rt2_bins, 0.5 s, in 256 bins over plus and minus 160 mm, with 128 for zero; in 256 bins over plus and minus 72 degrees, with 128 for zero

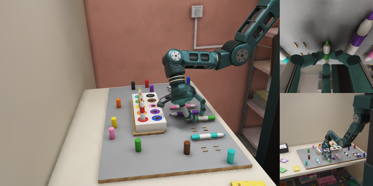R 482 3 42, -45 14 -88, -68 -69 24, 20, tips 0 -15 152, 13 8 153, -21 12 152. Camera 947 638 498, -32 -85 -41, -93 38 -6

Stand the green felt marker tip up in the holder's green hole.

0 155 90 169 123 88 137 246 128 128 128 128 128 128 128 128 128
